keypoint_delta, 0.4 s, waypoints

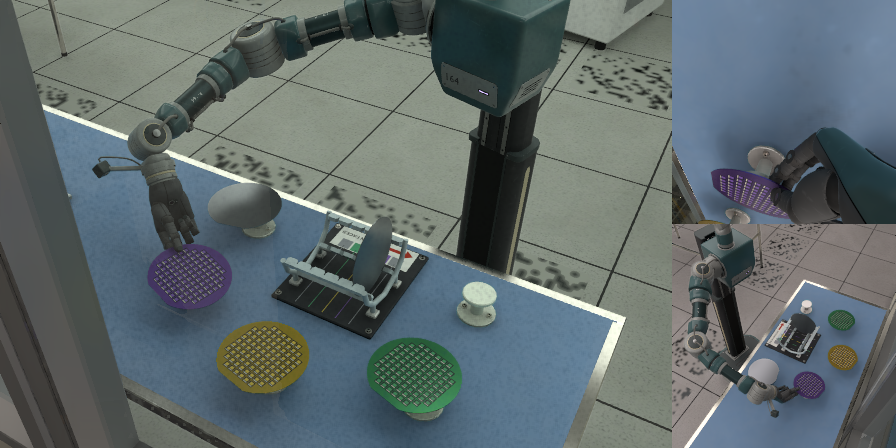R -293 912 1029, 43 15 -89, -6 99 13, 0, tips 15 40 124, 24 51 126, 6 53 125, -10 40 64, -21 39 58. Base. Camera 981, 0 64 77, 100 0 0

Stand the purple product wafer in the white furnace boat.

R525406489507535510502533513t502517493i498492497m500492496r500500496l500501496 B500500500
